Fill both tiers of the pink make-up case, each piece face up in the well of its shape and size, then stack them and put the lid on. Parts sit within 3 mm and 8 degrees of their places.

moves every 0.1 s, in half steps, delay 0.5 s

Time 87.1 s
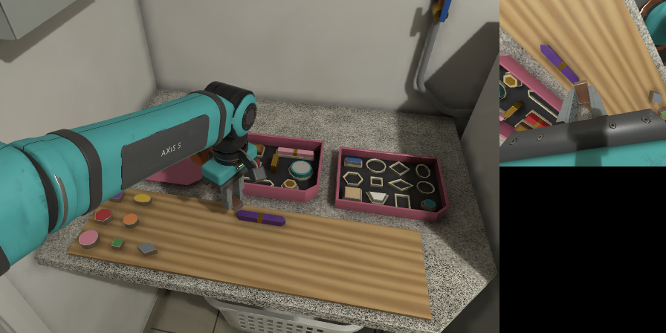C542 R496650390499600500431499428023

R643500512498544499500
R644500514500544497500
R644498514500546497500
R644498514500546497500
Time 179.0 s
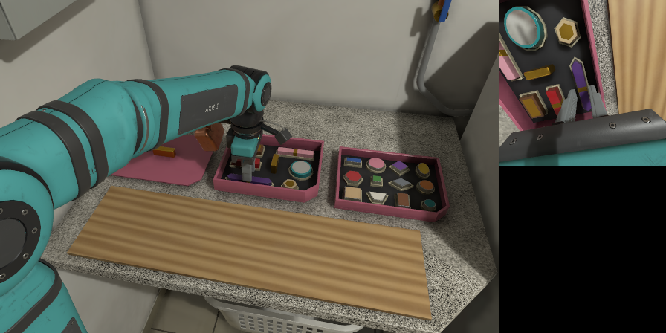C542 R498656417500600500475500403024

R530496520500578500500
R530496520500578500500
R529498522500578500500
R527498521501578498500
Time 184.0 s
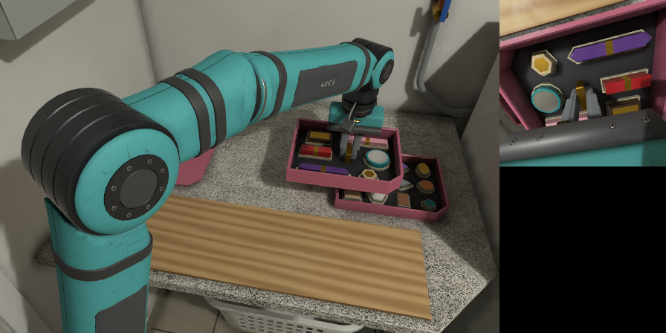C542 R562647419500600500403500522014

R525520492
hold
hold
hold
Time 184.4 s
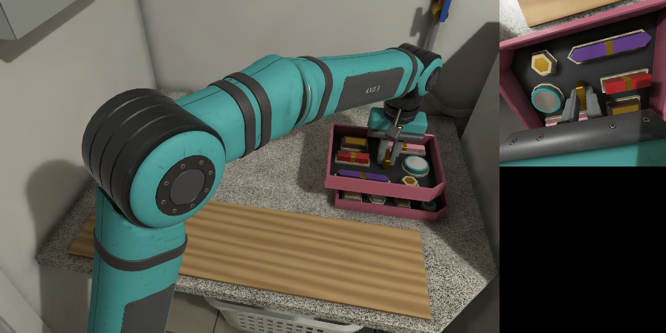C542 R581649415500600500403500522014

hold
hold
hold
hold
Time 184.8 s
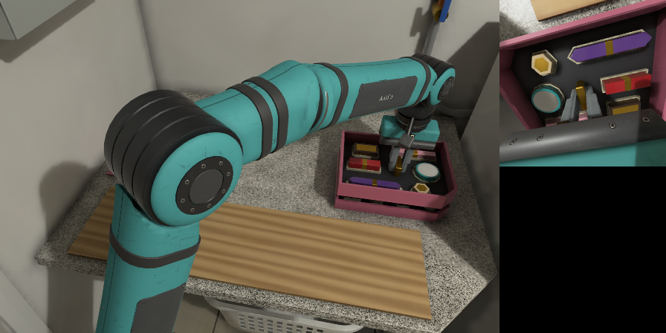C542 R584653414500600500403500522014

hold
R496502499
R496510499
R497516500
R498514499
R498512499
R497508497
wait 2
R498494499
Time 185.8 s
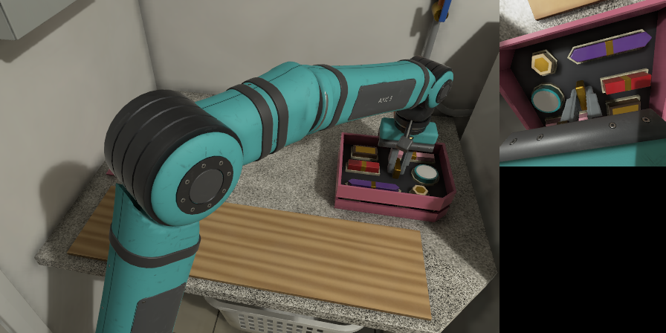C542 R584655415500600500403500522014

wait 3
R498498499500500500510
R498498499500500500508
hold
hold
R498496499
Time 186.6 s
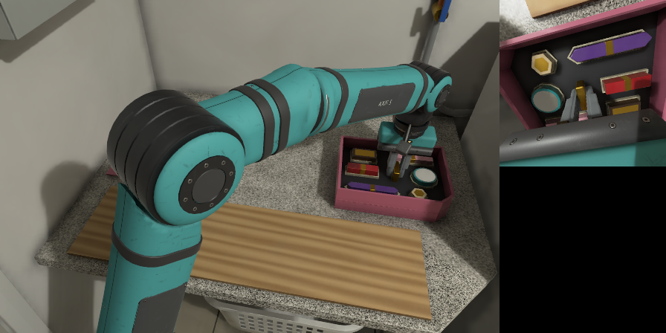C542 R584657414500600500403500522014

R498488499
R498480499
R497464497
R496450499
R476448503500506500500
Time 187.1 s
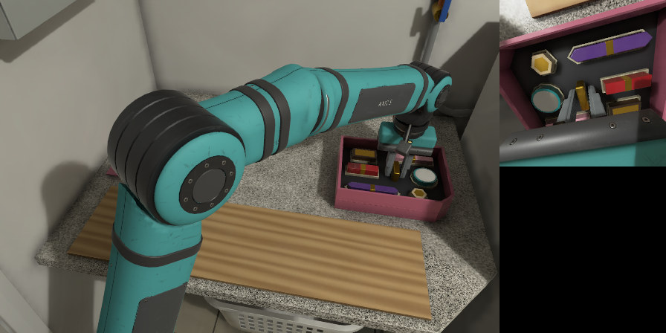C542 R584657414500600500403500522022

R451454508500514500500
R415468516500526500500
R388480522500534500506
R371490526500540500500
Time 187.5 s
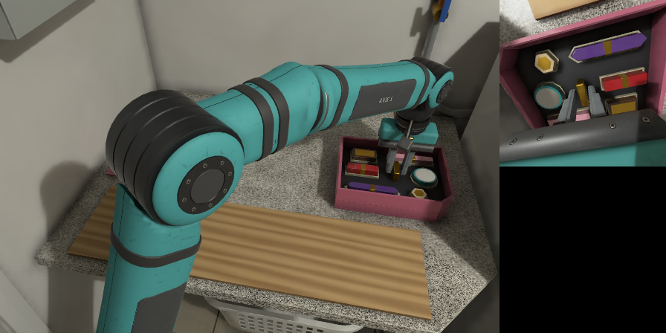C542 R584652414500600500403500522022

R365494528500540500500
R363496527500542500500
R363496527502542501500
R363496527502542501500
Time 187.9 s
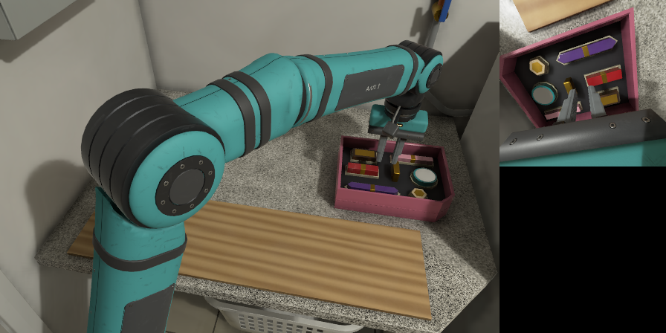C542 R572646417500600500406500534028

R363496527502540501500
R362498529500540500500
R362498529500542500500
R363498527502542501500
